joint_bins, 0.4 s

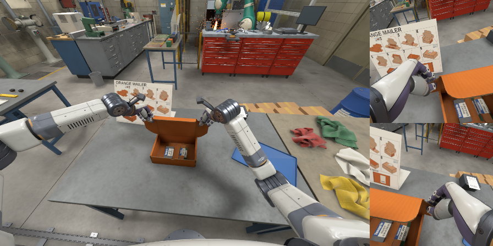R joints 34 19 -26 111 22 -92 61, 586 -106 1000, 8 41 -91, 95 -30 -6, 0, tips 15 39 124, 20 52 125, 4 52 126, -13 51 122, -28 50 109. L joints 82 50 -90 98 67 -46 67, 624 155 999, -4 -43 -90, -100 -3 6, 0, tips 16 -39 124, 21 -52 125, 5 -53 125, -12 -52 122, -28 -51 110. Torso joints 744. Base. Head -2 45. Camera 132 -3 1458, 71 -3 -70, -4 -100 0

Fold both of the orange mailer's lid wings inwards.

135 111 125 122 104 90 167 1 128 128 128 128 128 128 128 128 128 128 127 127 128 128 128 137 118 123 132 117 89 191 0 128 128 128 128 127 128 128 128 128 128 129 127 129 129 127 127 128 128 128 128 128
